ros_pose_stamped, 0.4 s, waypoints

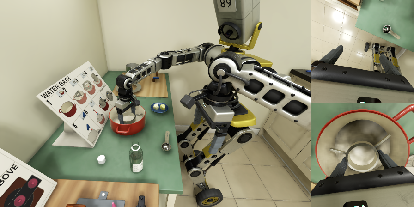R 555 34 42, 0 0 -100, 61 79 0, 87. L 300 356 221, 0 0 -100, 0 -100 0, 110. Base. Camera 499 645 530, -12 -83 -55, -99 12 3
right_pose: {position: {x: 0.5547, y: 0.0343, z: 0.0423}, orientation: {x: -0.322, y: -0.947, z: 0.001, w: 0.001}}
right_gripper: {position: 0.0873}
left_pose: {position: {x: 0.3002, y: 0.3557, z: 0.2206}, orientation: {x: 1.000, y: 0.001, z: 0.000, w: 0.000}}
left_gripper: {position: 0.1100}
base: {forward: 0.0000, left: 0.0000, turn_left: 0.000}

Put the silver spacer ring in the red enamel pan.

right_pose: {position: {x: 0.5551, y: 0.0336, z: 0.0194}, orientation: {x: -0.323, y: -0.947, z: 0.001, w: 0.000}}
right_gripper: {position: 0.0790}
left_pose: {position: {x: 0.3001, y: 0.3557, z: 0.2206}, orientation: {x: 1.000, y: 0.000, z: 0.000, w: 0.000}}
